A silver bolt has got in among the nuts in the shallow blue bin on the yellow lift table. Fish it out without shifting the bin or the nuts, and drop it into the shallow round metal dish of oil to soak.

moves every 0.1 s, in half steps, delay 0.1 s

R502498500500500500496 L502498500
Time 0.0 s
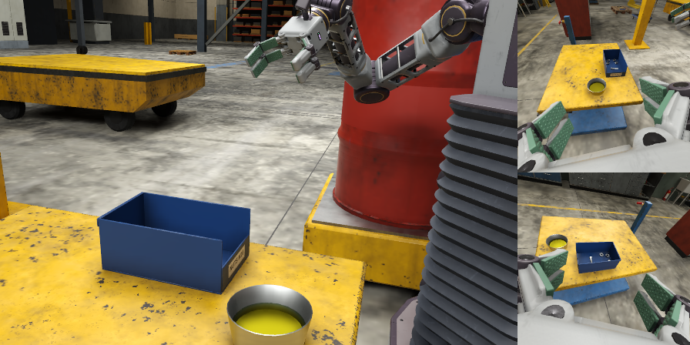C517 R507517477444558441428501569112e586532585 L574518359424556533523475594112e708530332

R497498493502498498500
R491500484505496497488
R488504477507496495500
R488506477509496496500
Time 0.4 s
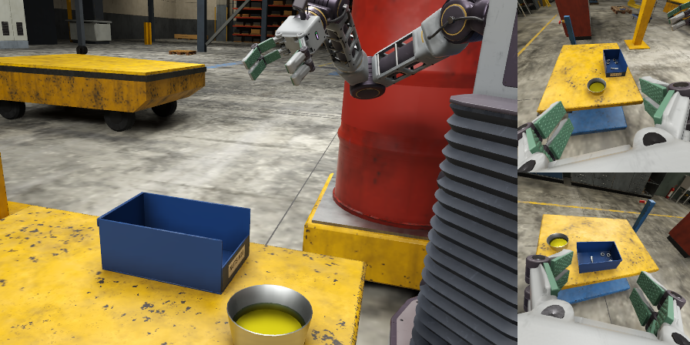C517 R505518474446561442427500568098e583529585 L574518358424556533523475594112e708530332

R488504477509496497500e459442505
R487504479507496497500e463440503
R487506481507496495500e465464492
R486506479507496495486e464500473
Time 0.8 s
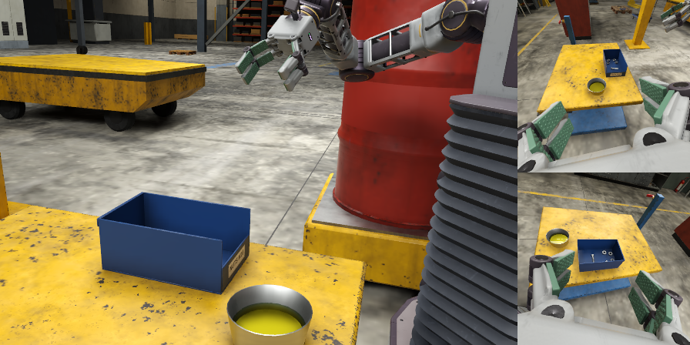C517 R502520469450566445425498566098e574518586 L574518358424556533523475594112e708530332

R484508475509494496500e461526456
R485510473509494496500e461538446
R485512473509494494500e464542443
R485512473509494494500e466540439
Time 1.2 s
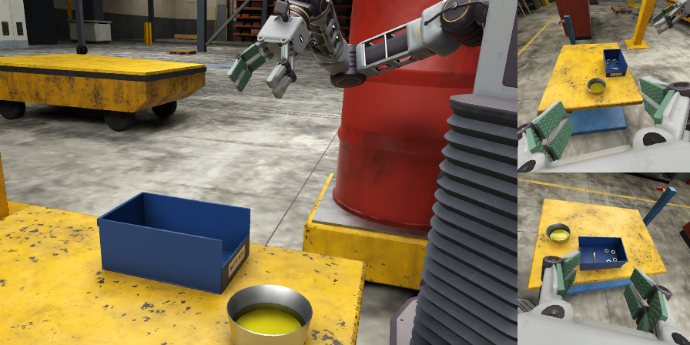C517 R498522464455572447422497563084e566521578 L574519358424556533523475594112e708530332

R483510469509494496486e465536433
R479520460514492492500e458526427
R470530450518490489500e450516416
R466536443522490490487
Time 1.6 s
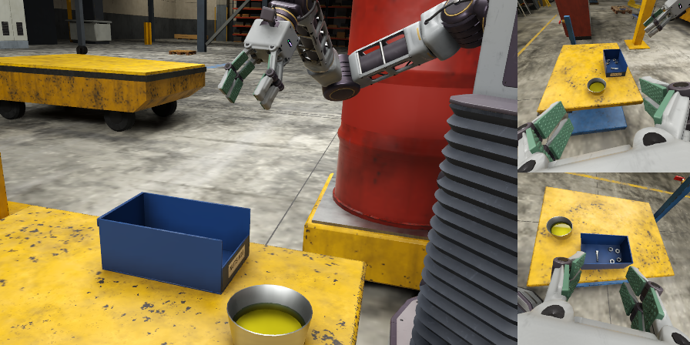C517 R493527456462579452419496558070e558528564 L574518359424556533523475594112e708530332

R462544438525488488500
R461552434527486487481
R461558436527484485500
R462560440527486485500
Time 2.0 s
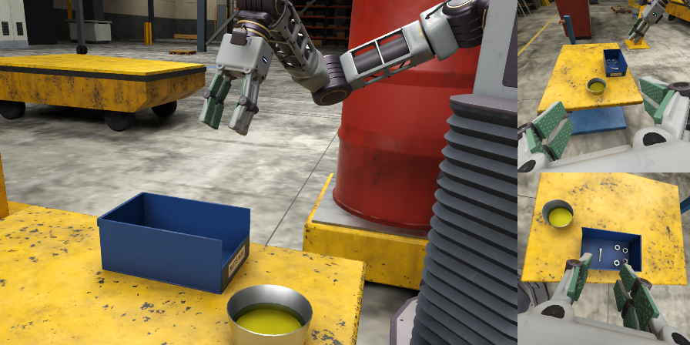C517 R484538442475591466413495549043e547528543 L574519358424556533523475594112e708530332

R465560447525488486500
R468562452523488488500
R473562460520488489500
R478560465520490489500
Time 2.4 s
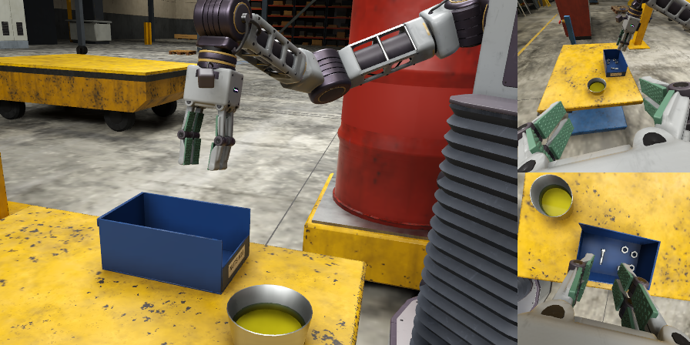C517 R477552430489598482408497539043e541523521 L574519358424556533523475594112e708530332

R483558472518490491500
R486554479516492493500
R488544488513494494500 L502496502
R493532493509494496500
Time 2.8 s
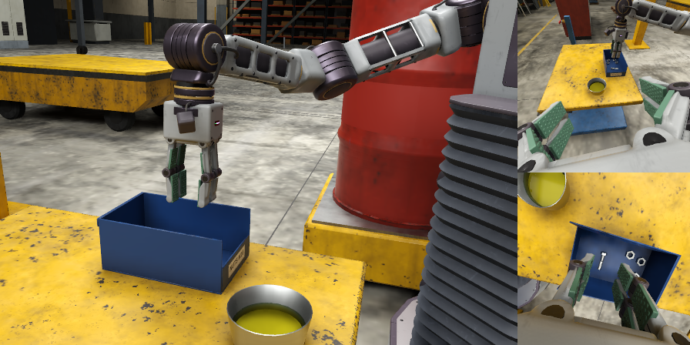C517 R473565424498600495405500532043e541519503 L574519358424556533523475594112e708530332

R498520498
hold
R499500504
R499498504500500500500
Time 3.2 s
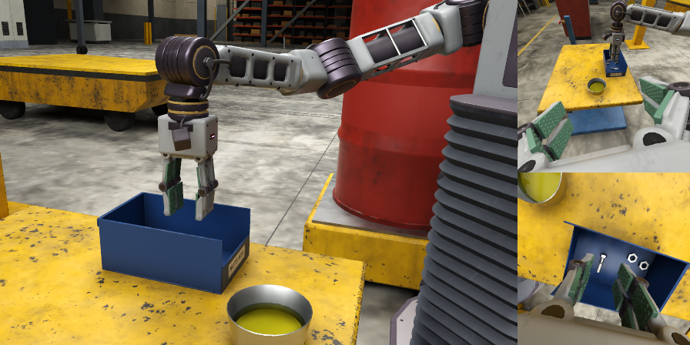C517 R472568423500600498404500530043e541517498 L574518358424556533523475594112e708530332

hold
hold
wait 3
R503496505
R503494505
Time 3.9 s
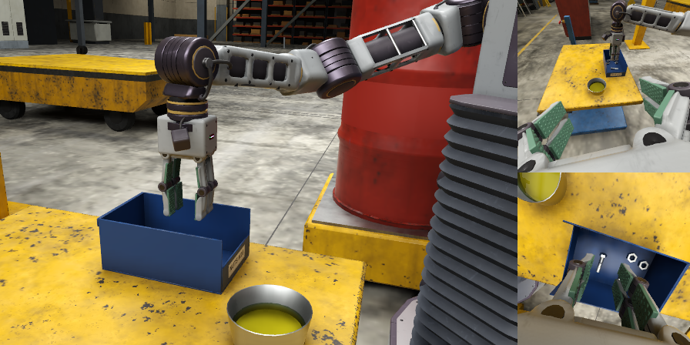C517 R472569423500600498404500529043e541517497 L574518358424556533523475594112e708530332

hold
R502496502
hold
hold
R503514505
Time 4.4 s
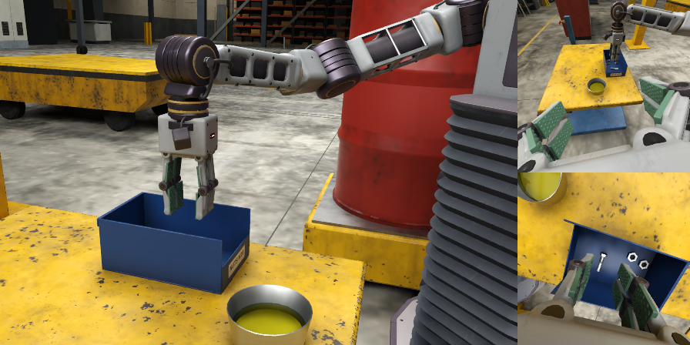C517 R472568423500600498404500529043e541517498 L574518358424556533523475594112e708530332

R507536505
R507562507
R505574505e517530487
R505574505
